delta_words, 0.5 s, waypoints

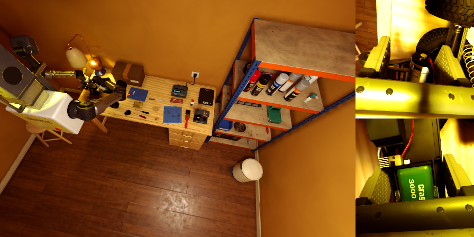R -758 1422 1037, -57 82 11, 19 0 98, 76. L -928 1428 1121, -4 97 25, 98 9 -19, 66. Base. Camera 2287, 3 90 44, 100 -3 0

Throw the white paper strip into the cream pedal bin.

R away 1 tipaway 0 close 10 L right 1 up 40 near 7 tipaway 0 close 1 B500500500
